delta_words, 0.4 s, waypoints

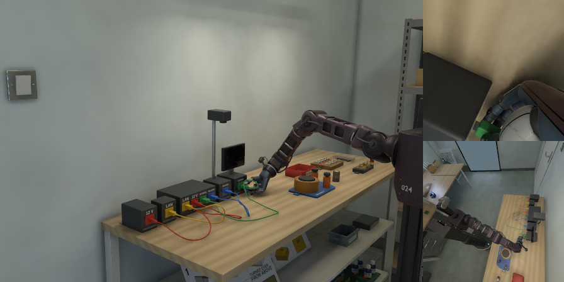R 148 535 1700, -88 2 -48, 4 100 -4, 5, tips 11 30 104, 20 47 105, 5 47 104, -9 36 48, -18 35 43. Base. Camera 574, 0 20 98, 100 -1 0

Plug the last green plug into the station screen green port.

R left 10 away 8 tipleft 1 close 5t511547462i495474485m499476484r500499499l500500500 B500500500
